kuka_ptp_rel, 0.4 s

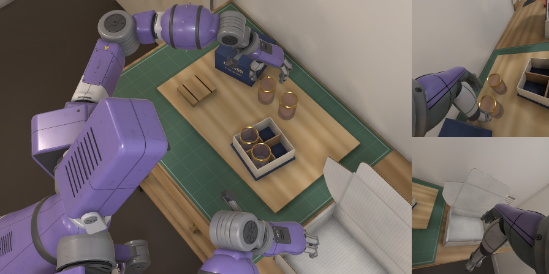R joints 147 47 -77 115 -97 97 -114, 492 -139 300, 0 0 -100, 100 0 0, 96, tips 15 -12 123, 21 106 124, 4 106 125, -13 107 122. L joints 130 73 -92 90 87 -58 8, 584 396 128, 0 0 -100, -99 16 0, 61, tips 15 -9 124, 24 -85 125, 6 -85 126, -10 -40 66. Torso joints 339. Base. Camera 316 -478 1463, 4 47 -88, 99 -15 -3

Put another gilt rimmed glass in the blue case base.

L: PTP_REL {A1 -1.42, A2 0.04, A3 -0.15, A4 -0.47, A5 -0.06, A6 1.61, A7 -0.72}
L: GRIP(61.1)
